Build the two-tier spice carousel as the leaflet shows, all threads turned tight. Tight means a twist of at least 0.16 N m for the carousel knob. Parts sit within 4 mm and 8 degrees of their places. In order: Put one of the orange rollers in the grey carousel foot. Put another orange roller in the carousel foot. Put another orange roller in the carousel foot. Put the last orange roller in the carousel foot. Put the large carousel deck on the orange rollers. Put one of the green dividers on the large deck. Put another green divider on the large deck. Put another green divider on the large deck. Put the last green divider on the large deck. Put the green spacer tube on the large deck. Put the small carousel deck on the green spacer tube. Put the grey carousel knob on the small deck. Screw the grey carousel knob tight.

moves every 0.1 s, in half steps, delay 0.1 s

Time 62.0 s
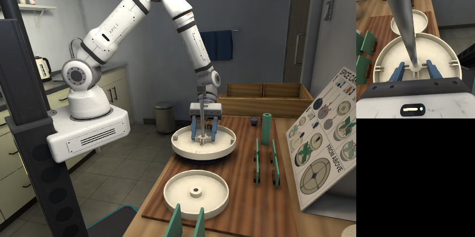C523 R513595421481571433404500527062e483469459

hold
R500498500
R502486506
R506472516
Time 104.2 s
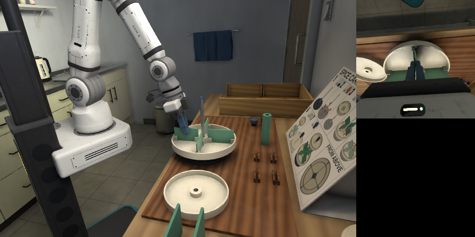C523 R500590427528596492528500596003e437454447

hold
hold
hold
R498508500502500502540
R498508500502500502540
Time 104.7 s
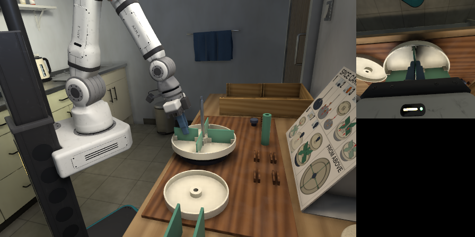C523 R500590427527596492528500596003e437454447

R500506500500500502540
R500500500500500500532
R500498500
hold
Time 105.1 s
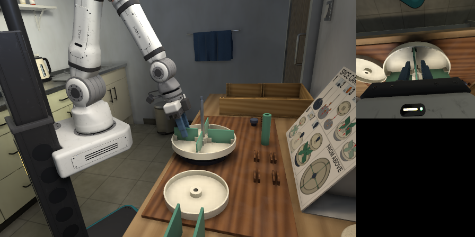C523 R500591427527596492528500596037e438455446

hold
hold
R498492500
R498478502
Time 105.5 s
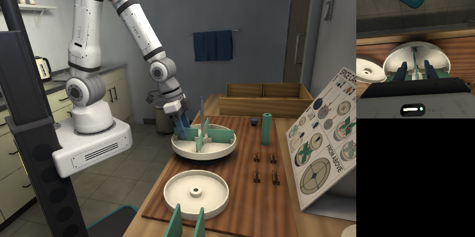C523 R500590427527596493528499596046e437454447

R496460504502504500500
R498444510508512502500
R504438518514522504500
R514442528518530506500
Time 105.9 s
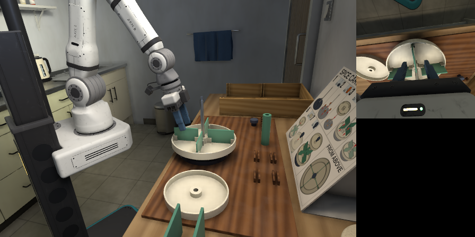C523 R500580429525597495536495593046e428452450

R524452532520532506500
R532458534522534506500
R538462533522534506500
R542466531522534506500
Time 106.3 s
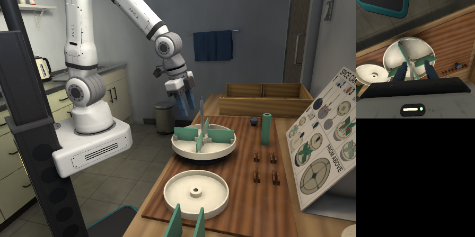C523 R505571435521598504557485581046e426451451

R546472527522532504500
R546474523522532504500
R548476521522534506500
R550478519522534506500
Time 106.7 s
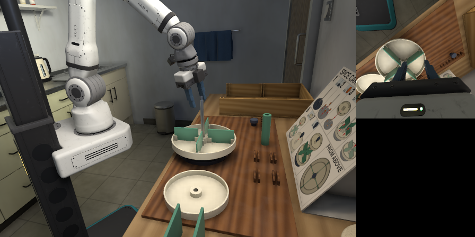C523 R515566440519597513575477563046e431452451

R552482515522534506500
R552484511522534504500
R552486509520532504500
R552488507520532504500
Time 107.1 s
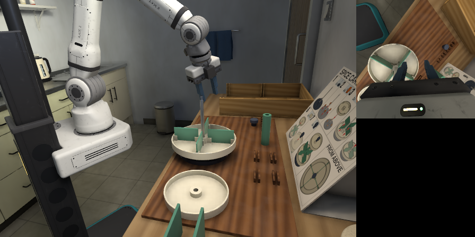C523 R525562443519595523588473539046e438455449

R554490505522534504500
R554492501522534504500
R554494497522534506500
R554494495522532506500
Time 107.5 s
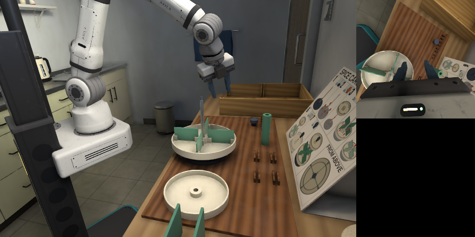C523 R536561443522592532595472514046e446458446

R554498493522534504500
R554500489520534504500
R552502485520534504500
R554504483522534504500
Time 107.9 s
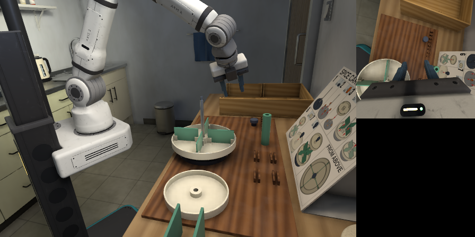C523 R547560441527588539596476487046e454462442

R552508479522534504500
R550510477522534506500
R548512473522532506500
R546516469520534504500
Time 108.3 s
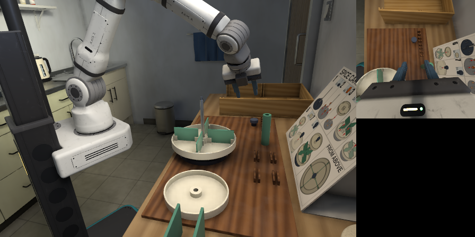C523 R557562436533583546591484462046e461467437

R544520465520534504500
R540526465520534504500
R532528468520530504500
R524528474516526504500
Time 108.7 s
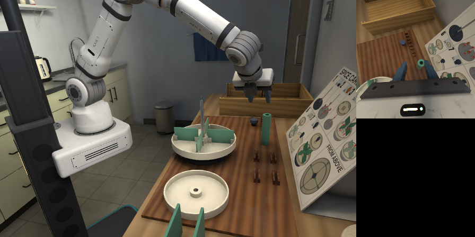C523 R564567430540578548582493443046e466472433

R516524484512520502500
R510520492508514502500
R504514498506508500500
R500506500502504500500
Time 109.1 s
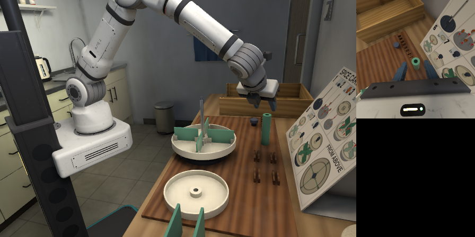C523 R568572427545575549573500432046e470476429

R500504500500502500500
hold
hold
hold
hold
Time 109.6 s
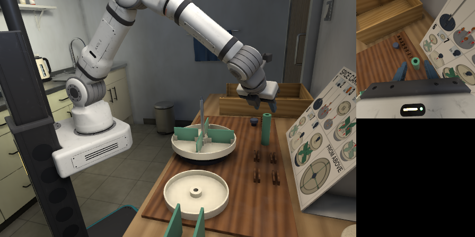C523 R568572427546575548573500431046e470476429

hold
R502516506
R508536510
R512558516502500500500
R516566516
R514566516
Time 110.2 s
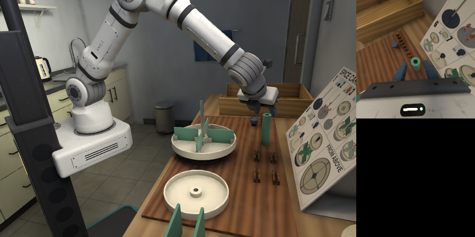C523 R569580430546574549573501431046e475481429

R512556514
R508540510
R506524506
R502512502
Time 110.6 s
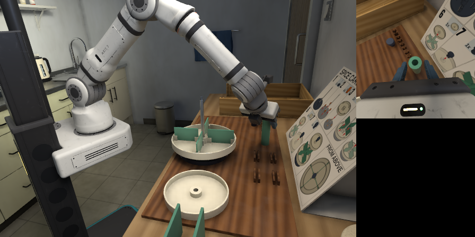C523 R571590432546574549573500432046e479485428

hold
hold
hold
R500498500500500500460
R500500500500500500460
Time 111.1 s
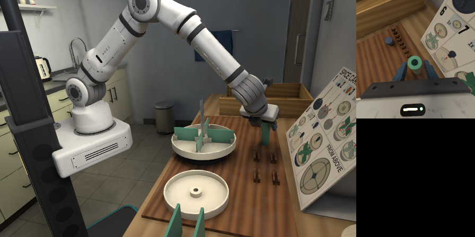C523 R572591432546574549573500431046e480486428

R500500500500500500460
R500500500500500500460
R500498500500500500467
hold
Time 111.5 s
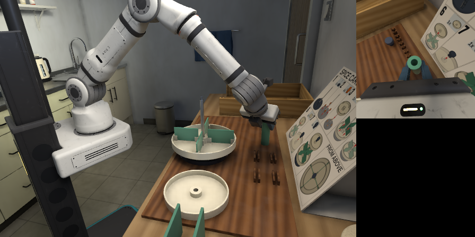C523 R572591432546574549573500432026e480486428

R500496500
R500484500
R498466500
R488436498500504500500
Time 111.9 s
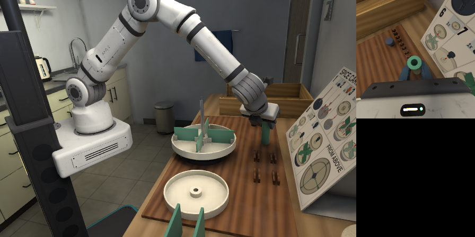C523 R572588432546574549573500431026e478484429

R472414496500506500500
R448404491500510502500
R430406489500512500500
R420412489500514500500
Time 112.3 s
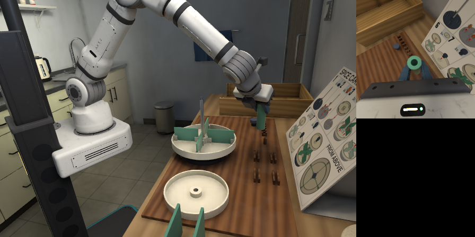C523 R563571431549574546568500427026e465471432

R414414489500512500500
R412418487500512502500
R412420487500512502500
R410422487500514502500
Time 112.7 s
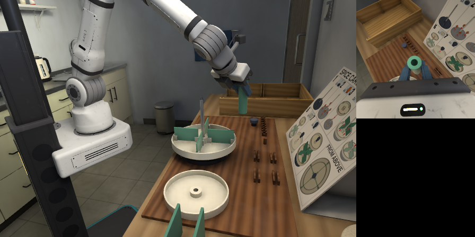C523 R546554428553574541561500421026e445458438

R408422487500514500500
R406426487500514500500
R406430487500512500500
R416446489500510502500
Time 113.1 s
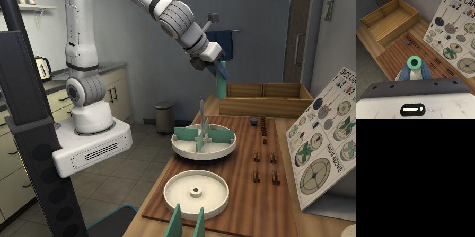C523 R527539425557574536553500415026e423451447

R430464489500508502500
R454488493500506502500
R472506496500504500500
R488512498
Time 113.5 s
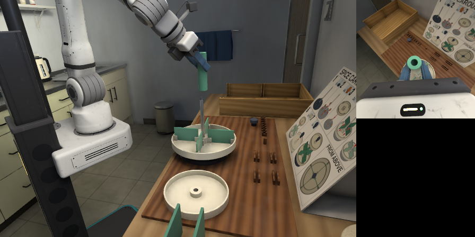C523 R517535424558574533549500413026e414450452

R496510498500502500500
hold
hold
hold
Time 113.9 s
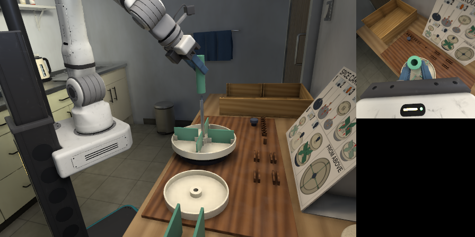C523 R516536424558574532548500412026e414450452

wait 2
R502506500
R504512500
R502518500
R500520500
R500522500
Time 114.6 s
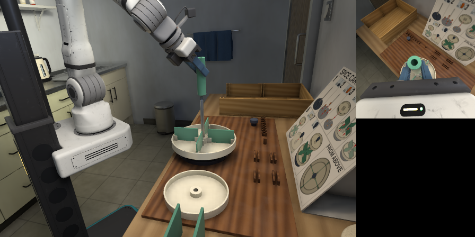C523 R516539424558574532548500412026e415450451

R500524500502500500500
R500532500
R500540498
R502554500
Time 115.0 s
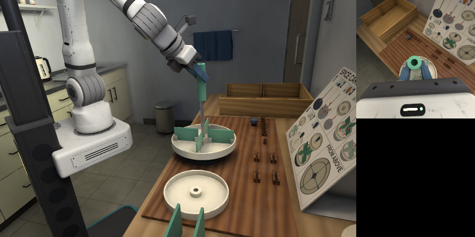C523 R516545424558574533548501412026e419450449

R500566500
R500576500
R500580500
R500580500
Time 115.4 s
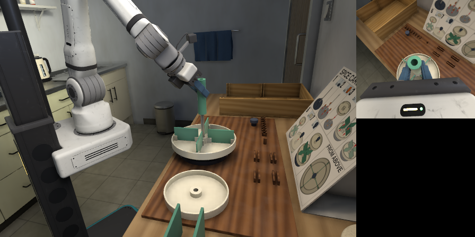C523 R516558424558574533548501413025e427452443

R500576500
R500564500
R500548500
R500532500
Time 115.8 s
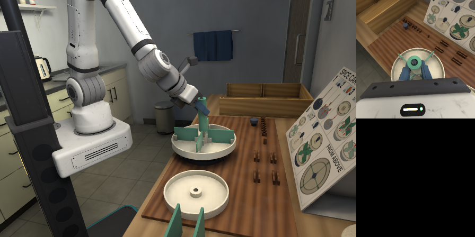C523 R516571424558574533548501412025e434455438

R500518500
R500508500
hold
hold
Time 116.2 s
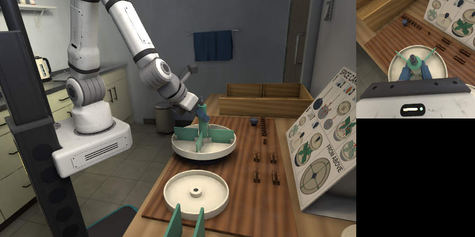C523 R516576424558574533548501413025e437456436

R500504500500500502523
hold
hold
R502502500
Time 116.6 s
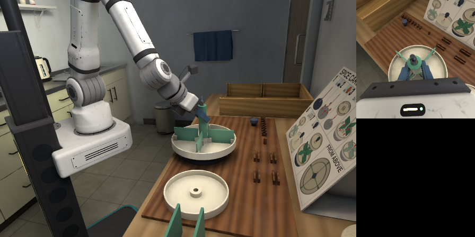C523 R516576424558575533548501412038e438456435

hold
R500498500
R498492498
R494478498
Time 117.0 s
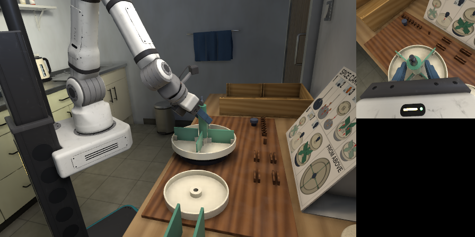C523 R516576424558575533548501413048e437456436

R480460494500502500500
R462444487500506500500
R440452475500512500500
R421482459500516500500
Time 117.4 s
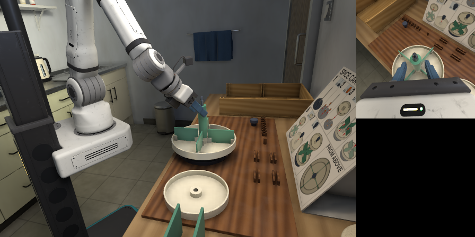C523 R509567421559575531545501411048e427452441

R419514439500520500500
R431534421500522500500
R451542409498524500500
R469546400498524500500
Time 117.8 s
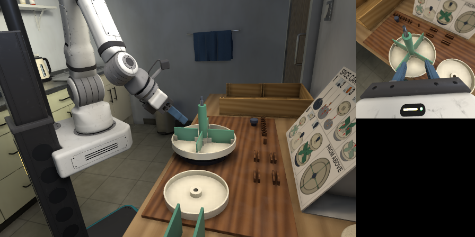C523 R495571407564574521531501405048e423453437

R487548396500522502500
R499548392500522502500
R513548392498522500500
R523548394498522500500
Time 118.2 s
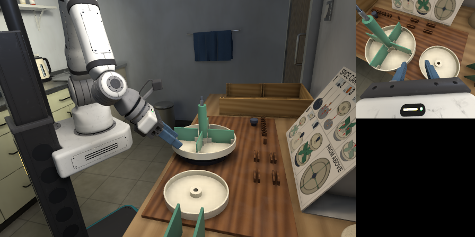C523 R494581385566574511516501401048e429458422

R529548408498520500500
R531544426500516500500
R527536450500512500500
R520528470498508500500
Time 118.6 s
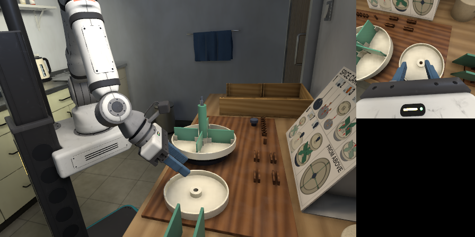C523 R499589371567574505506501400048e434464411

R512520486
R506512496
R504506498500502500500
hold
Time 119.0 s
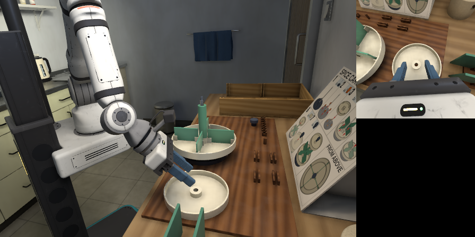C523 R501592368567575502503500400048e438468407

hold
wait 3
R504516500
R510534502
R516548502
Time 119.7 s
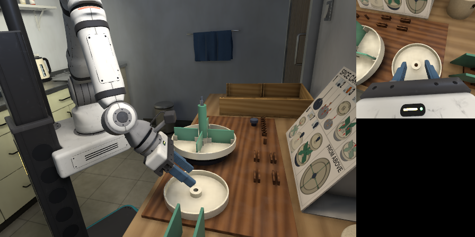C523 R502594369567575502503500400048e440470405

R516548500
R512538500
R508526500
hold
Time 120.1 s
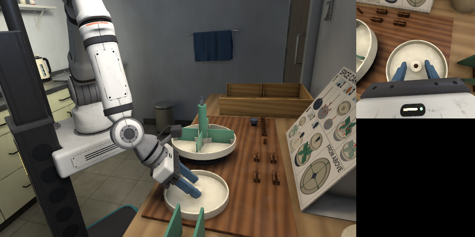C523 R505603369567575502503500400048e444475400

hold
hold
hold
R500500500500500500460
R500500500500500500460
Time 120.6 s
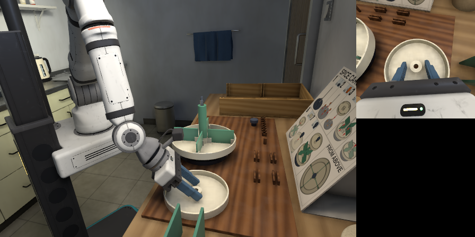C523 R505604369567575502503500400048e444475400

R500500500500500500460
R500500500500500500460
hold
hold
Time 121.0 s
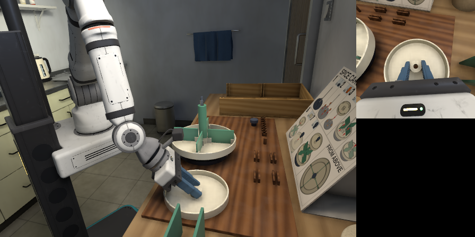C523 R505604369567575502503500400030e444475400

R500492500
R500480500
R500452502
R500422508
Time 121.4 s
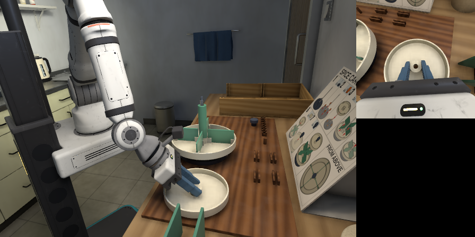C523 R505600369567575502503500400029e443473403

R502400518
R506392526
R508390536500496500500
R509392544500492500500
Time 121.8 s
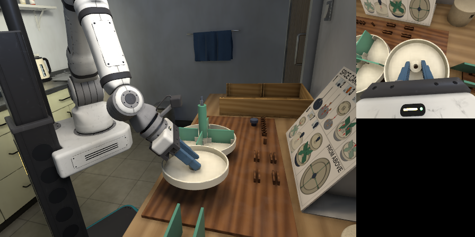C523 R506579373566575502504500400029e434461418

R511396556500486500500
R513402564502482500500
R513410572502478500500
R515416580500476500500
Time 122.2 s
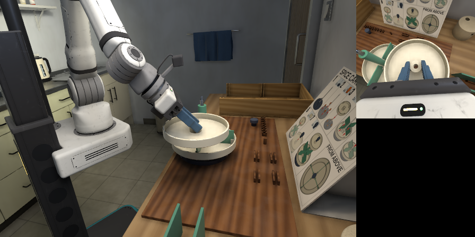C523 R508559386566575510515500401029e426454434

R517424590500474500500
R519432596500474500500
R521446602502474498500
R523460608502474498500
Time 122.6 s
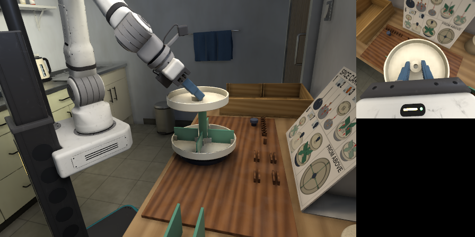C523 R512546405563575521532500405029e418451446

R521482602502474500500
R517504586500478500500
R511520558502484498500
R506526530502488498500
